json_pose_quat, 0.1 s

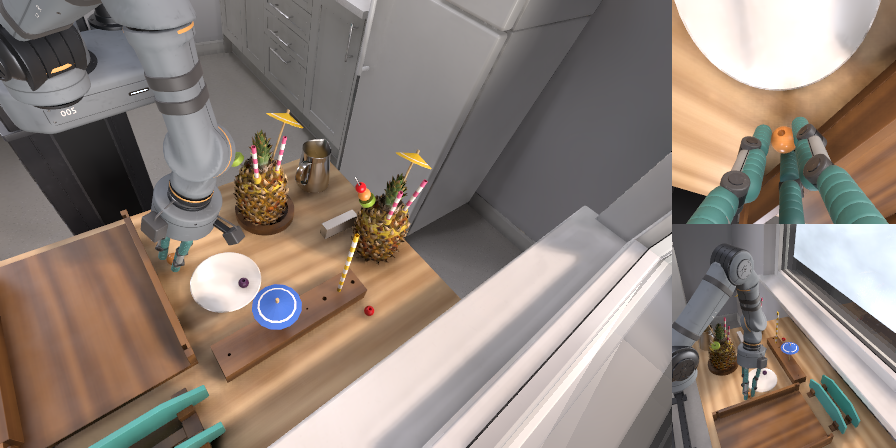R 430 -15 33, -23 -21 -95, 92 -35 -15, 24. Base. Camera 855 -128 638, -35 54 -77, 71 69 15
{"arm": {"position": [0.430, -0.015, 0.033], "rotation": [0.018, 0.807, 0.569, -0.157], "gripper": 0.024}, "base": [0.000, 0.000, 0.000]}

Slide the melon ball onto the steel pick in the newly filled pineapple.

{"arm": {"position": [0.433, -0.013, 0.043], "rotation": [0.018, 0.807, 0.568, -0.158], "gripper": 0.023}}
